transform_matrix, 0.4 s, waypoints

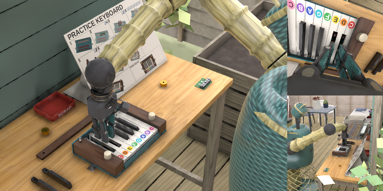R 551 224 74, 0 -1 -100, 0 100 -1, 16. Camera -189 1018 1049, 47 -64 -61, -80 -59 0
matrix: -1.000 0.004 0.003 0.551 0.004 1.000 -0.007 0.224 -0.004 -0.007 -1.000 0.074; gripper: 0.016

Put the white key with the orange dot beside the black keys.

matrix: -1.000 0.013 0.001 0.551 0.013 1.000 -0.011 0.224 -0.001 -0.011 -1.000 0.046
